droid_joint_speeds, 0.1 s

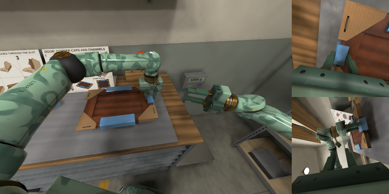R joints 63 57 -66 106 -30 46 -13, 479 -97 217, 9 100 0, -1 0 -100, 30. L joints 101 17 -98 78 124 -100 111, 546 74 100, 0 0 -100, -34 94 0, 36. Torso joints 305. Base. Head 12 45. Camera 159 17 493, 69 15 -71, 21 -98 0

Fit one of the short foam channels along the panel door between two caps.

[0.00, 0.00, 0.00, 0.00, 0.00, 0.00, 0.00, 0.73, 0.00, 0.00, 0.00, 0.00, 0.00, 0.00, 0.00, 0.49, 0.000, 0.000, 0.000, 0.00, 0.00, 0.00]
